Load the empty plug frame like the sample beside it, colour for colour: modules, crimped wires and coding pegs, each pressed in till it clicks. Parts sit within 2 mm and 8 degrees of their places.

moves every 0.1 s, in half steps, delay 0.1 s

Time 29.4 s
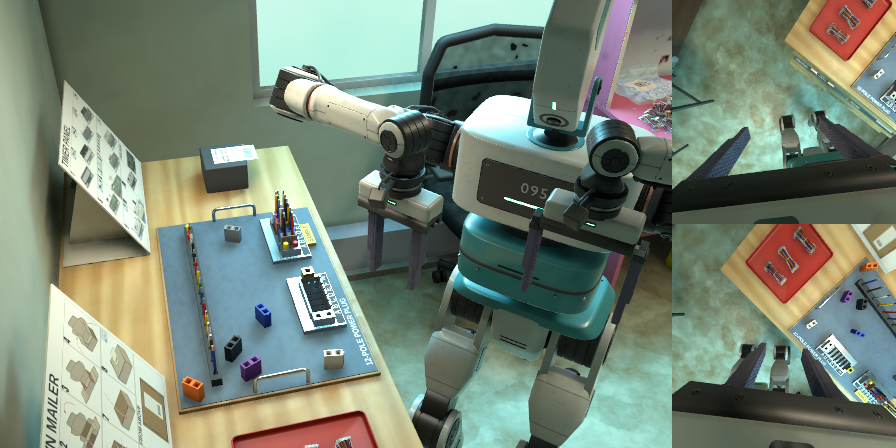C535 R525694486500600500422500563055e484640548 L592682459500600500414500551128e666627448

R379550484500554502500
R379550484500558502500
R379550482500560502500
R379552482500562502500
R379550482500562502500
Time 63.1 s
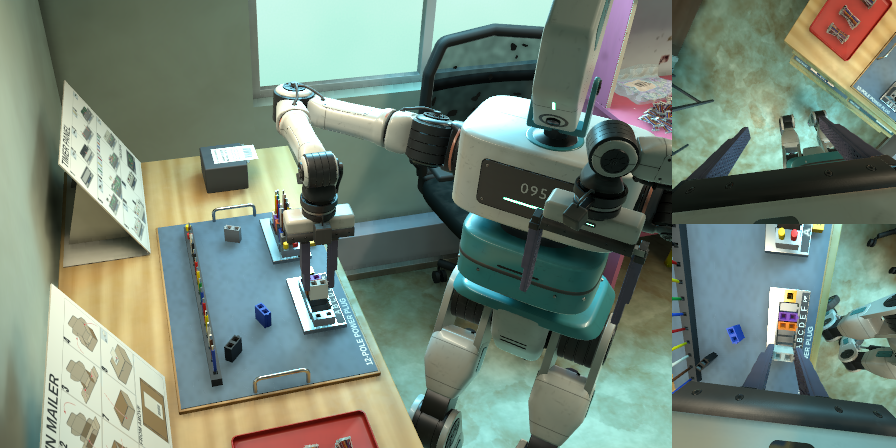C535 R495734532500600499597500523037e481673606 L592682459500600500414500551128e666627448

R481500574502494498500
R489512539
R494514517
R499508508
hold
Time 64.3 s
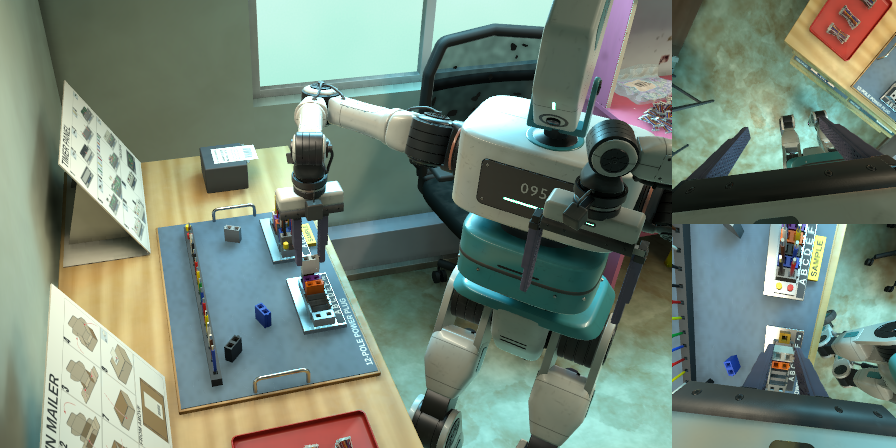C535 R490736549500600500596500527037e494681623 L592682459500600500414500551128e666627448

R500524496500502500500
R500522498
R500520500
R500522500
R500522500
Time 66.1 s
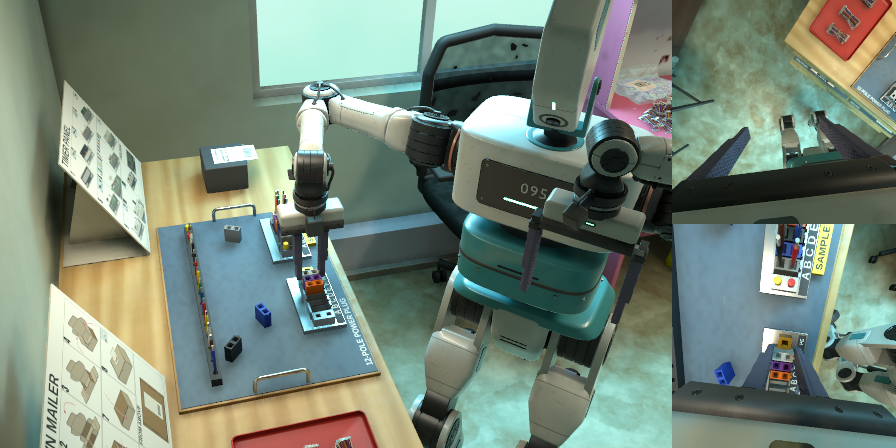C535 R490745549499600500596501526037e495681624 L592681459500600500414500551128e666627448

hold
hold
hold
hold
R500498500
R500496500
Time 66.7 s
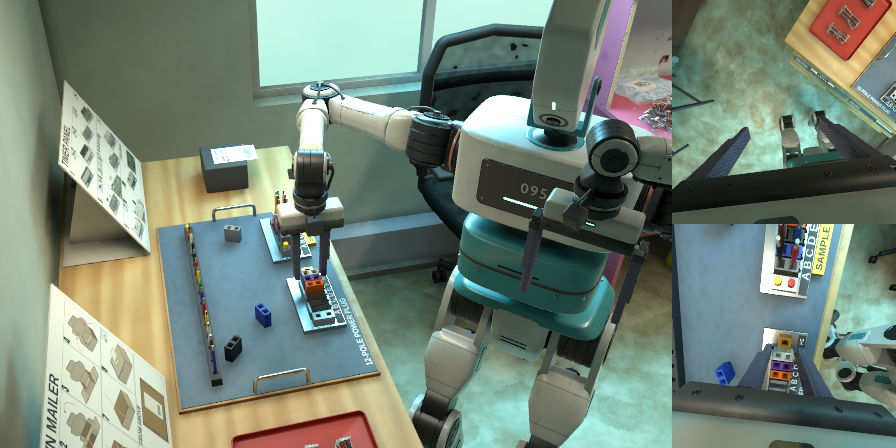C535 R490744549499600500596501526045e495681624 L592682459500600500414500551128e666627448

R500484500500496500500
R498470496500492500500
R486468478500486500500
R469476456502478500500
R448488428502466500500
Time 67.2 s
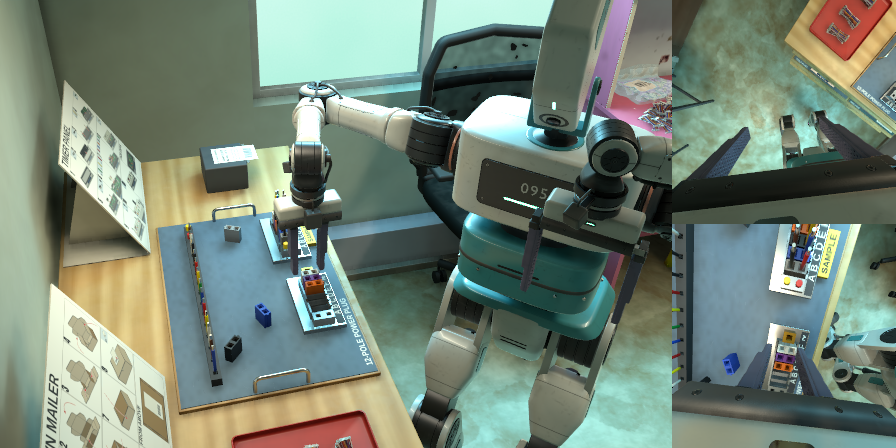C535 R488738546499600500594501534045e493680622 L592682459500600500414500551128e666627448

R435498404500454500503
R430502395500446500500
R428502395500442500500
R426502393498444500500e464464393
R426504395498448502500
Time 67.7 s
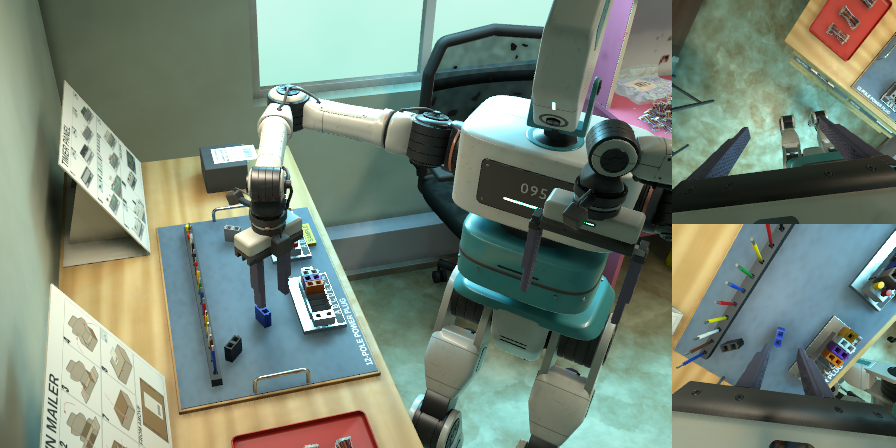C535 R471738519501600501568499573048e477671597 L592682459500600500414500551128e666627448

R431506403498458502500
R441514417498468502500
R462522447498482502500
R484528480
R494520497
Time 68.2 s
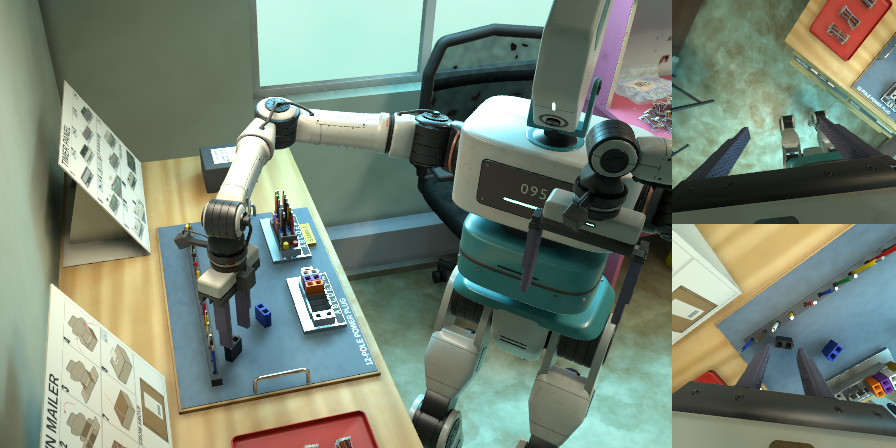C535 R456742498501600501544499590048e473667571 L592682459500600500414500551128e666627448

hold
hold
R500500500
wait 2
R502506502
R502512504
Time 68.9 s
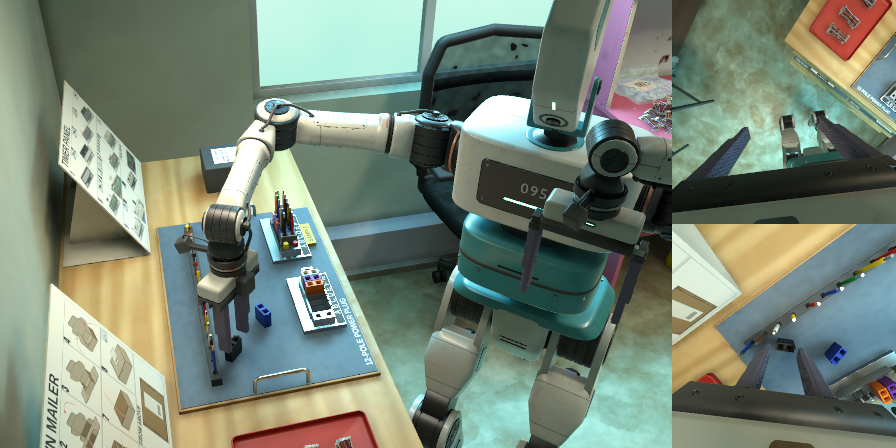C535 R456743498500600500544500590048e473667571 L592682459500600500414500551128e666627448

R502520504
R502524502
R500520500
R500512500500500500460
R500504500500500500460
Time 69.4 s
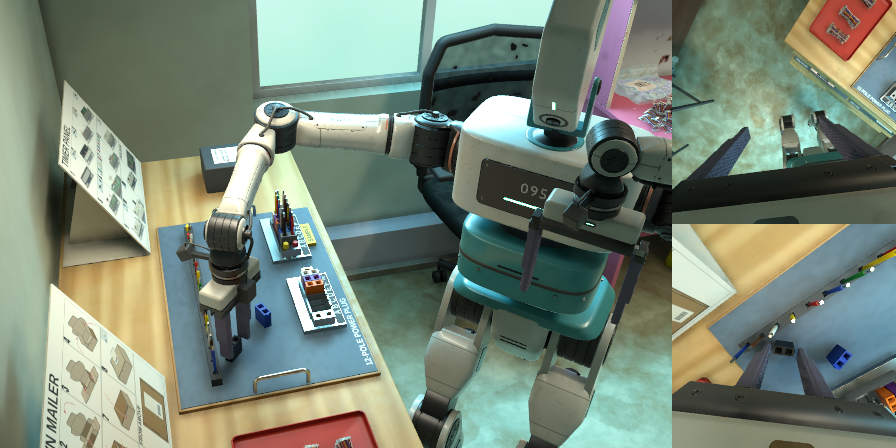C535 R456748499500600500544500590048e473668571 L592682459500600500414500551128e666627448

R500502500500500500460
hold
R500500500500500500490
R500500500500500500490
R500498500500500500490
R504486502500504500500
R511470509500510500500
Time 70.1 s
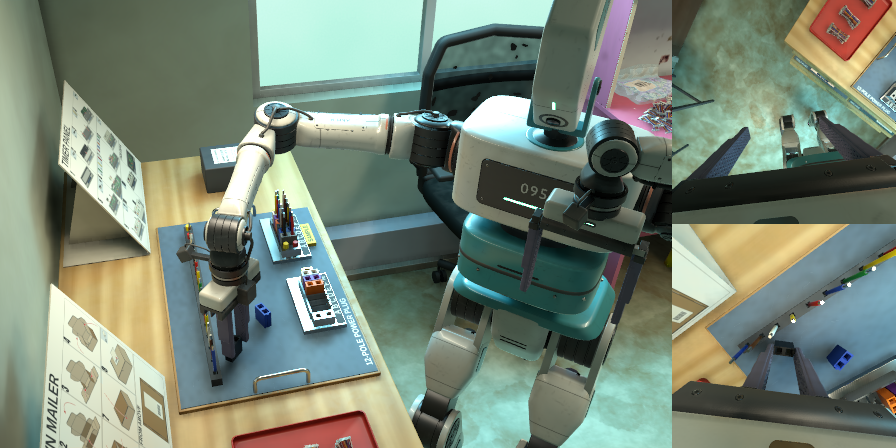C535 R457748499500600500545500590037e473668572 L592682459500600500414500551128e666627448

R535456530500524500500
R558452551500538500500e507488563
R577458567500552500500e511494576
R586466574500560498500
R589472579502562498500
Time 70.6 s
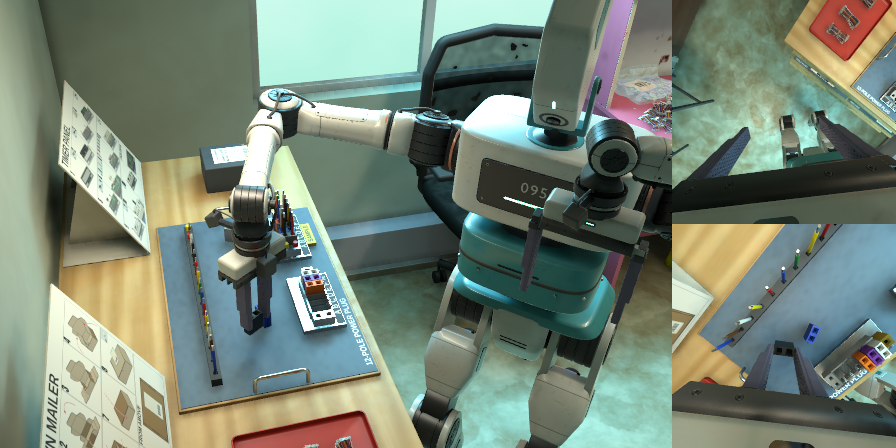C535 R468738509499600499568501574037e474666584 L592682459500600500414500551128e666627448

R589474579502560498500
R588480577502554498500
R578490570500542496500
R553504546500524496500
R529514524502510498500
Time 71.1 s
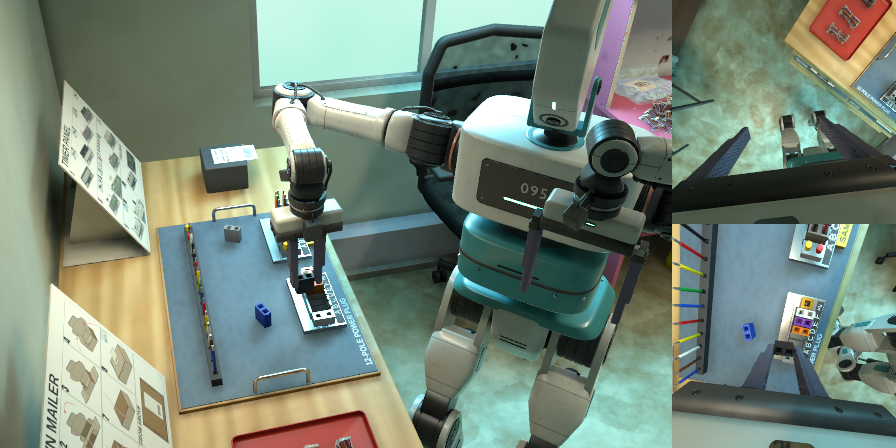C535 R491732530499600499595501531037e480672604 L592682459500600500414500551128e666627448

R513512510
R505508505
hold
hold
hold
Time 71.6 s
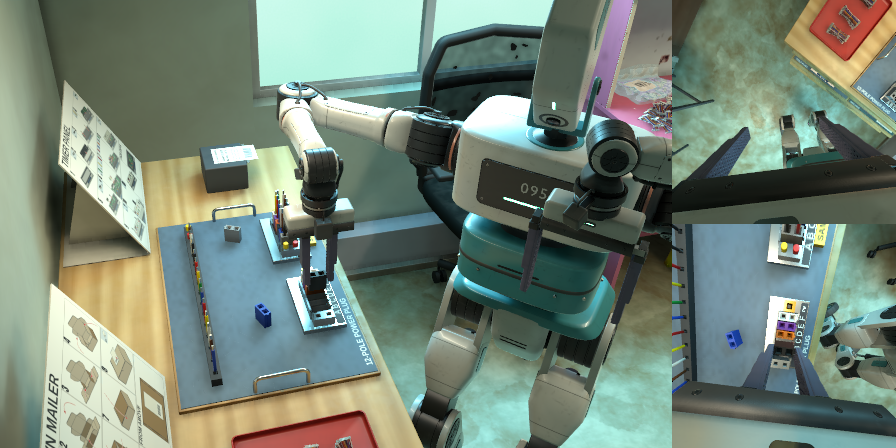C535 R495734533500600500596500527037e482673606 L592682459500600500414500551128e666627448

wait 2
R500508500
R500518500
R500524502500502498500
R500524502
R500522500498500500500
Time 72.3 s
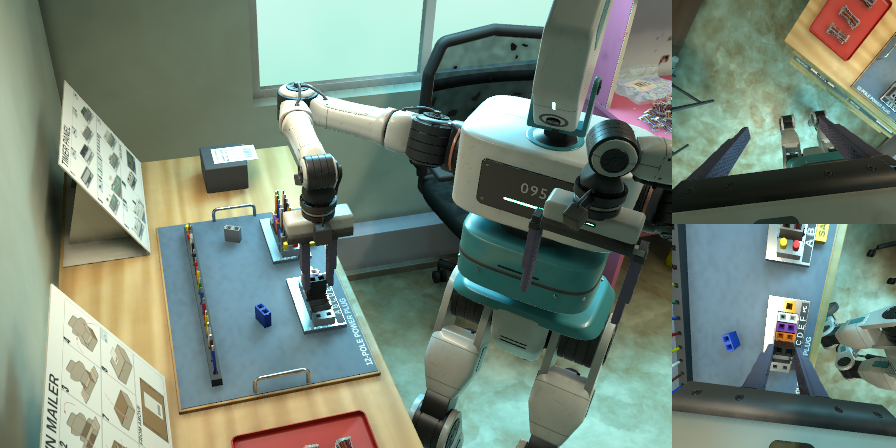C535 R495738533500600501596499526037e482674607 L592682459500600500414500551128e666627448

R500520500
R500522500
R500524500
R500524500
R500524500
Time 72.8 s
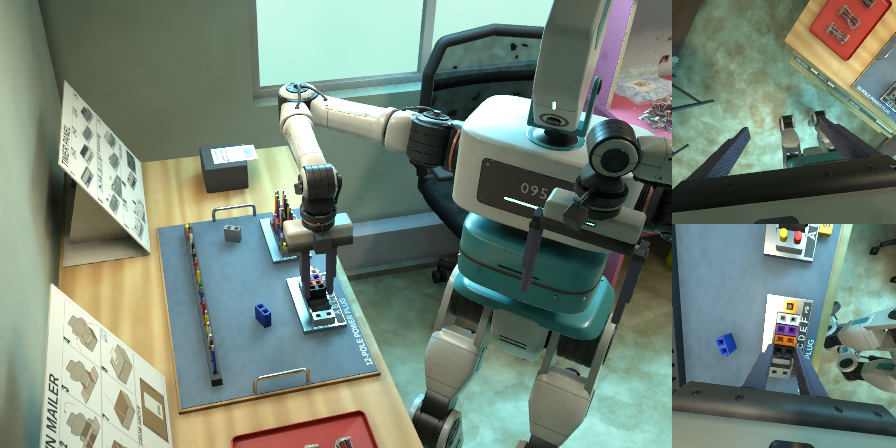C535 R495743533500600500596500527037e482674607 L592681459500600500414500551128e666627448

R500526500
hold
R500508500
R500498500
R500496500
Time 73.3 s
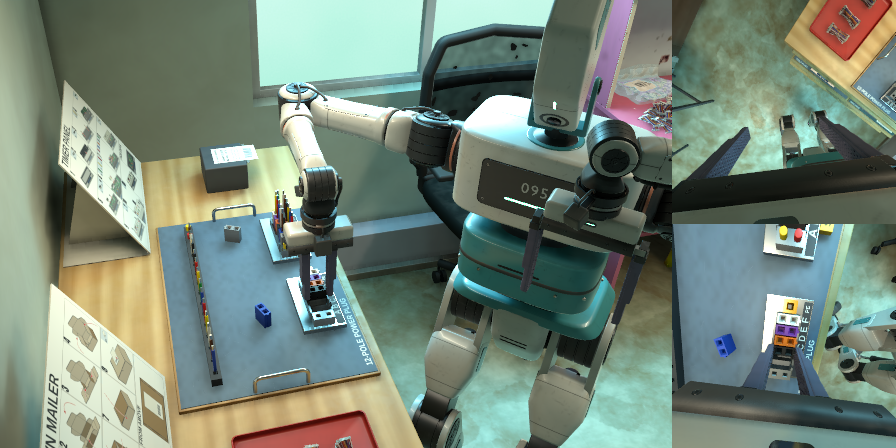C535 R495745533500600500596500527037e482674607 L592682459500600500414500551128e666627448

hold
hold
hold
R500496500500500500510
R500496500500500500508
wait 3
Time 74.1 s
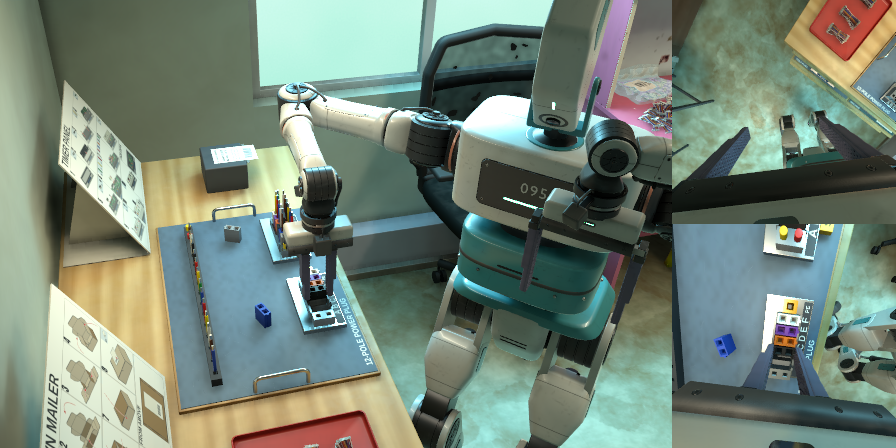C535 R495744533500600500596500527045e482674608 L592681459500600500414500551128e666627448

hold
R500498500
R500482500
R496468498500504500500
R477468489500520500500
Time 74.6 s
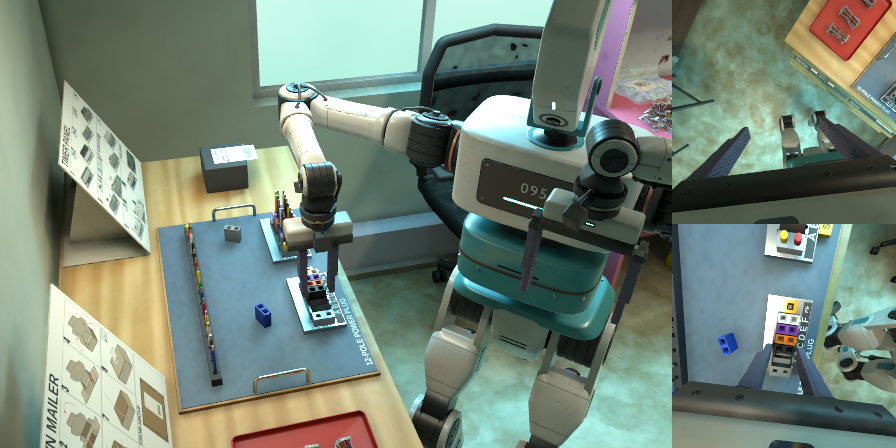C535 R495741533500600500596500526045e482674608 L592682459500600500414500551128e666627448

R454478481500542498506
R442490477502568498500
R440500477502586500500
R442502477500592502500
R440504477500592502500
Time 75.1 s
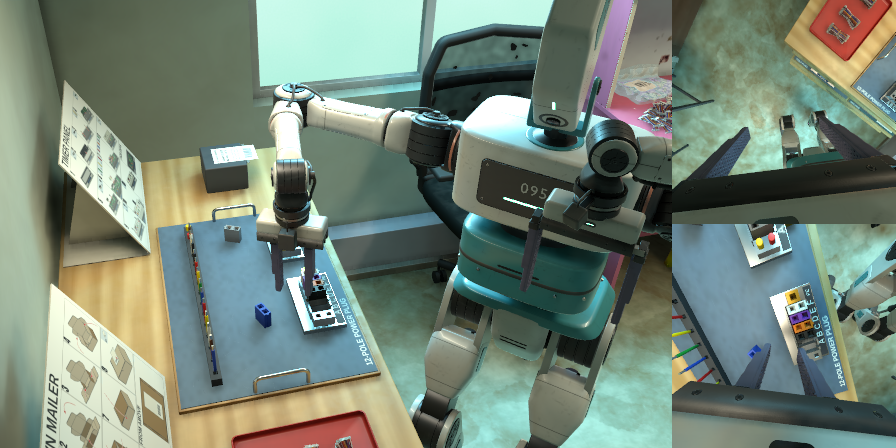C535 R481737528501600500595499470051e480672603 L592682459500600500414500551128e666627448

R435508474500586502500e489486475 Le498500500
R435514472500574502500
R454520481498544502500
R479530493
R492520499
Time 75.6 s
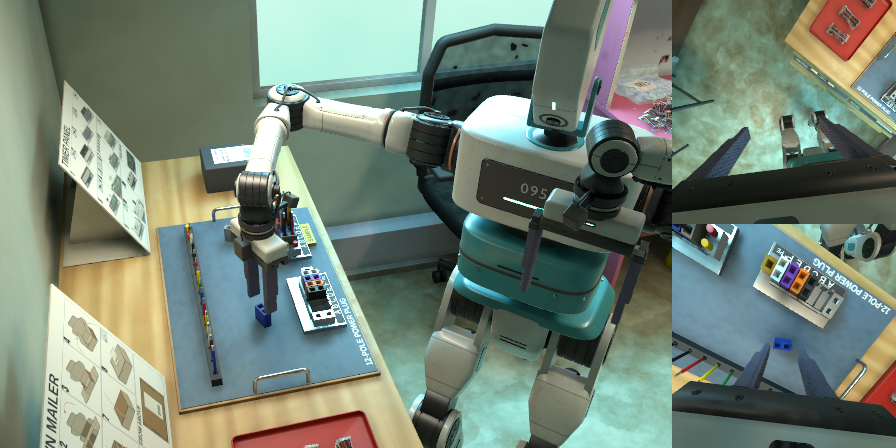C535 R467741522501600500560500420051e477670596 L592682459500600500414500551128e666627448

hold
hold
R502500500
hold
hold
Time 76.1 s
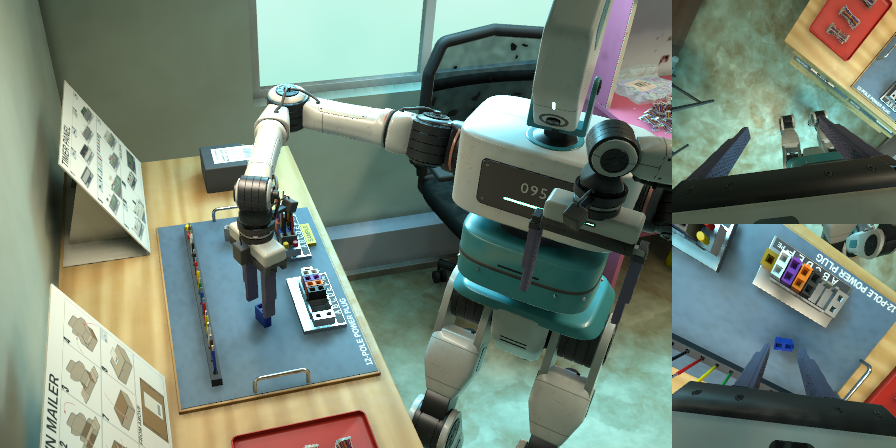C535 R467743522500600499561500421051e477670596 L592682459500600500414500551128e666627448

hold
R500516500502500500500
R502530502
R500526502
R500516502500500500460
R500508500500500500460
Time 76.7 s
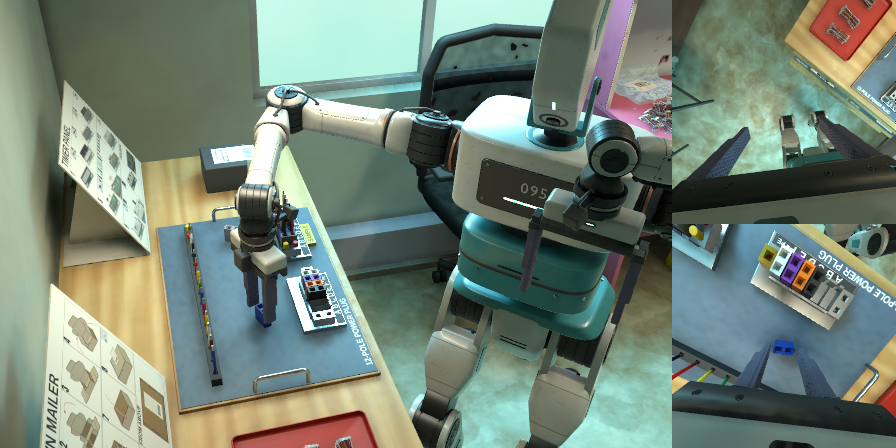C535 R467748522500600501561500421051e477671596 L592682459500600500414500551128e666627448

R500502498500500500460
R500500500500500500460
R500500500500500500490
R500500500500500500490
R502498500500498500490
R508486501500492500500
